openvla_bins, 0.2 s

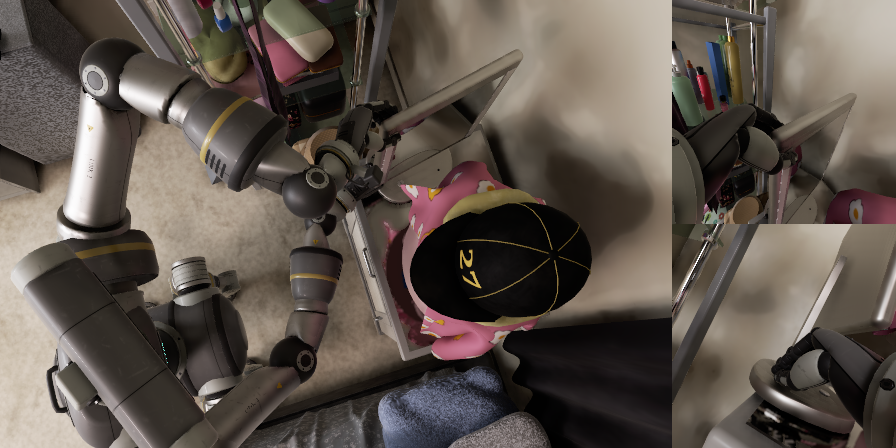R 93 -150 1210, 42 -56 71, 64 -38 -67, 0, tips 12 37 104, 19 41 105, 3 42 105, -11 44 102, -23 40 92. L 91 -148 806, 73 -4 68, 11 99 -6, 18, tips 13 -28 104, 18 -61 105, 3 -55 106, -10 -53 102, -23 -55 92. Camera 1209, 0 -14 -99

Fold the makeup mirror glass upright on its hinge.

128 128 128 128 128 128 0 128 128 128 128 128 128 128 128 128 128 128 128 128 128 128 130 132 128 131 127 127 9 128 128 128 128 128 128 128 128 128 128 128 128 128 128 128
